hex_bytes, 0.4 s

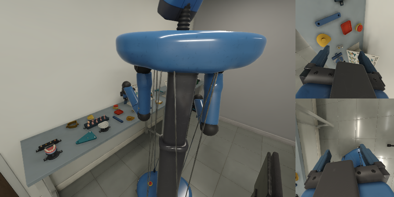R 438 606 993, 6 91 42, 82 19 -53, 94. L -237 512 1113, -24 83 51, -30 -56 77, 94. Base. Camera 1622, 1 41 91, 100 -1 0

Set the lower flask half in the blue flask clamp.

80080080080080080000065579F79289E767B62000800800800
